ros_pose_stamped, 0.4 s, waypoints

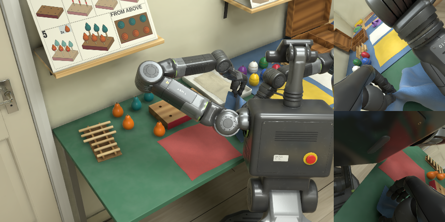R 237 86 42, 2 -3 -100, -60 80 -3, 45, tips 15 17 124, 21 77 125, 4 77 125, -12 78 122, -27 80 109. L 376 140 108, 0 0 -100, -55 84 0, 0, tips 14 -41 124, 22 -50 125, 7 -50 126, -12 -47 121, -28 -49 110. Base. Camera -971 414 1083, 78 2 -62, 2 -100 0
right_pose: {position: {x: 0.2368, y: 0.0860, z: 0.0421}, orientation: {x: -0.315, y: 0.949, z: -0.016, w: 0.003}}
right_gripper: {position: 0.0448}
right_thumb: {thumb_x: 0.0151, thumb_y: 0.0171, thumb_z: 0.1241}
right_index: {index_x: 0.0206, index_y: 0.0766, index_z: 0.1251}
right_middle: {middle_x: 0.0039, middle_y: 0.0772, middle_z: 0.1254}
right_ring: {ring_x: -0.0121, ring_y: 0.0778, ring_z: 0.1220}
right_little: {little_x: -0.0273, little_y: 0.0799, little_z: 0.1092}
left_pose: {position: {x: 0.3763, y: 0.1397, z: 0.1075}, orientation: {x: 0.286, y: -0.958, z: 0.001, w: 0.001}}
left_gripper: {position: 0.0000}
left_thumb: {thumb_x: 0.0144, thumb_y: -0.0409, thumb_z: 0.1243}
left_index: {index_x: 0.0223, index_y: -0.0496, index_z: 0.1255}
left_middle: {middle_x: 0.0066, middle_y: -0.0499, middle_z: 0.1257}
left_ring: {ring_x: -0.0124, ring_y: -0.0470, ring_z: 0.1211}
left_little: {little_x: -0.0278, little_y: -0.0486, little_z: 0.1095}
base: {forward: 0.0000, left: 0.0000, turn_left: 0.000}

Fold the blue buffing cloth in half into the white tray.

right_pose: {position: {x: 0.2441, y: 0.0819, z: 0.0456}, orientation: {x: -0.315, y: 0.949, z: -0.015, w: 0.002}}
right_gripper: {position: 0.0457}
right_thumb: {thumb_x: 0.0151, thumb_y: 0.0166, thumb_z: 0.1242}
right_index: {index_x: 0.0205, index_y: 0.0766, index_z: 0.1251}
right_middle: {middle_x: 0.0039, middle_y: 0.0770, middle_z: 0.1250}
right_ring: {ring_x: -0.0121, ring_y: 0.0776, ring_z: 0.1220}
right_little: {little_x: -0.0273, little_y: 0.0802, little_z: 0.1095}
left_pose: {position: {x: 0.3759, y: 0.1400, z: 0.1075}, orientation: {x: 0.286, y: -0.958, z: 0.001, w: 0.001}}
left_thumb: {thumb_x: 0.0203, thumb_y: -0.0797, thumb_z: 0.1023}
left_index: {index_x: 0.0186, index_y: -0.0265, index_z: 0.1137}
left_middle: {middle_x: 0.0048, middle_y: -0.0377, middle_z: 0.1192}
left_ring: {ring_x: -0.0124, ring_y: -0.0474, ring_z: 0.1211}
left_little: {little_x: -0.0277, little_y: -0.0485, little_z: 0.1095}
base: {forward: 0.0002, left: -0.0001, turn_left: 0.000}
